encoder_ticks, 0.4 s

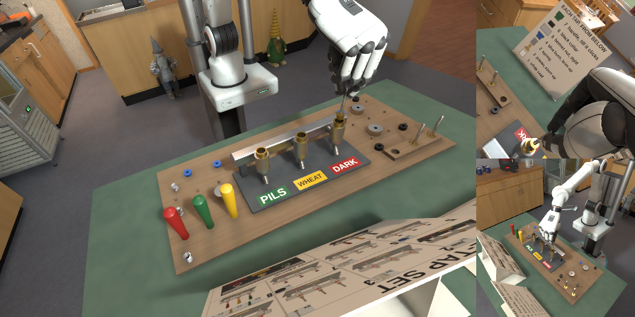R joints -5 5 103 4 43 -37, 650 106 231, 0 0 -100, 94 35 0, 0, tips 21 55 177, 23 79 178, 9 63 94, -15 59 84, -31 58 76. Torso joints 462. Base. Camera 1019 -261 518, -69 16 -70, 36 92 -14
1994,2107,3216,2098,2543,1630,0,21,55,177,23,79,178,9,63,94,-15,59,84,-31,58,76,462,0,0,2048

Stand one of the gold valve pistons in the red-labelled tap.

1995,2111,3233,2113,2518,1626,0,22,61,175,24,73,176,9,63,94,-15,59,84,-30,58,76,462,0,0,2048
